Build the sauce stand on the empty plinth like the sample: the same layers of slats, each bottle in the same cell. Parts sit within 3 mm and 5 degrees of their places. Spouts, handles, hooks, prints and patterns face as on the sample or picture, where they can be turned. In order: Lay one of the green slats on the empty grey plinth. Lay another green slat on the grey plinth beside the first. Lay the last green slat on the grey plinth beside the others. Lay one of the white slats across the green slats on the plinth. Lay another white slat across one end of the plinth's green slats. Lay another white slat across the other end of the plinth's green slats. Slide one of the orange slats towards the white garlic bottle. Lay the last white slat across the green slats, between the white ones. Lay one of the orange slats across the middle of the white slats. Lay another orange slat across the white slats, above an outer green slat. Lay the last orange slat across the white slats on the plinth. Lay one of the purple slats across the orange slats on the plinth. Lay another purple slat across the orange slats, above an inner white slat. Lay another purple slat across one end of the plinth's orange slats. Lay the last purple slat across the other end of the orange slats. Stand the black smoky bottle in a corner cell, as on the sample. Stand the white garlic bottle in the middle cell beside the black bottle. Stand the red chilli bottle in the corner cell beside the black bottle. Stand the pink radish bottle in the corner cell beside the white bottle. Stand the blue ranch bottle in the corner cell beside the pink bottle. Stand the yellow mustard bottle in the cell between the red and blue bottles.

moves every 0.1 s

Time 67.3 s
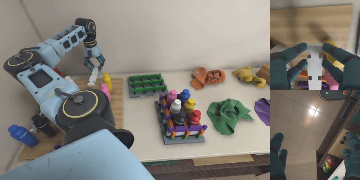C546 R605574204500600500454500589111t519434631i519566631m481566631r481434631e566514138 L446602399500600500600500499025t519520630i519479631m481479631r481520630e422556326 E562545

L539487476e498503497
L545493472e498504497
L549495469
L551496468
L552496468
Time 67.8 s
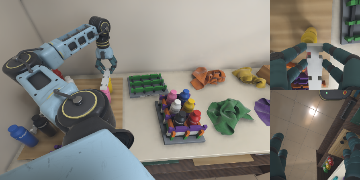C546 R605574204500600500454500589111t519434631i519566631m481566631r481434631e566514138 L465599387499600500600501499025t519520630i519479631m481479631r481520630e421557326 E562545

L553497467
L553498467e509501511
L553499467e512503514
L552499468
L552500468
